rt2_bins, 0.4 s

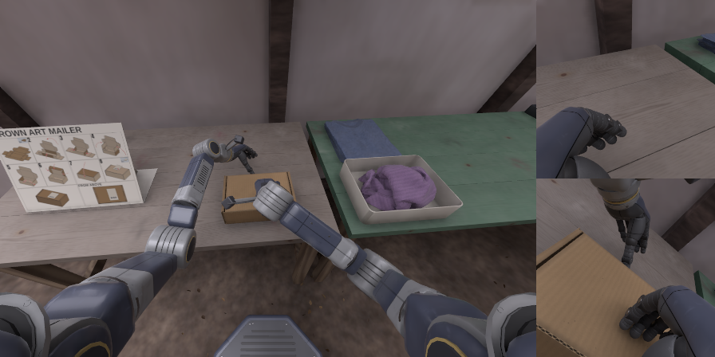R 482 19 89, 10 1 -100, 99 11 10, 55, tips 15 11 125, 21 81 126, 4 80 125, -12 84 122, -27 86 109. L 702 63 60, -2 -58 -82, -100 3 0, 96, tips 15 9 124, 21 -102 125, 4 -102 125, -12 -103 122, -28 -101 104. Base. Head 0 48. Camera 111 0 624, 67 0 -74, 0 -100 0

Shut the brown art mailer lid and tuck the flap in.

0 129 128 135 128 128 128 99 128 128 128 129 130 127 128 129 128 128 128 128 128 128 128 135 129 128 128 128 128 2 128 128 128 128 128 128 128 128 128 128 128 128 128 128 128 128 128 128 128 128
